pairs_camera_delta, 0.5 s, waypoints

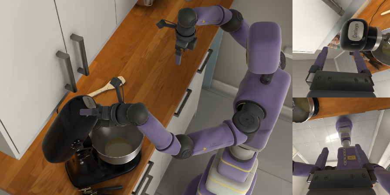R 130 -157 1421, -1 57 82, 44 -74 51, 68. L -169 51 1240, -81 2 59, 58 16 80, 66. Camera 1534, 1 -57 -82

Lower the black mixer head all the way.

R: position x=+0 y=+0 z=-1 | L: position x=-7 y=-49 z=+46 rotation rx=+23.1 ry=+15.3 rz=+11.5 grip=+1
